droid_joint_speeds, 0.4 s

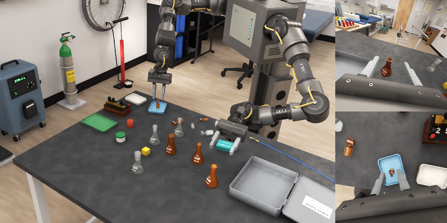R joints 96 -5 -121 73 -48 8 -63, 588 49 68, 14 22 -97, 83 -56 0, 31. L joints 10 60 -45 110 64 -59 -144, 528 588 124, 74 62 -26, 64 -76 0, 66. Torso joints 734. Camera 1059 1410 831, -31 -80 -51, -94 34 3

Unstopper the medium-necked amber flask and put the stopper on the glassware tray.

[0.28, 0.10, 0.16, 0.22, -0.17, 0.12, 0.10, 0.71, 0.00, 0.00, 0.00, 0.00, -0.01, 0.00, 0.00, 0.40, 0.000]
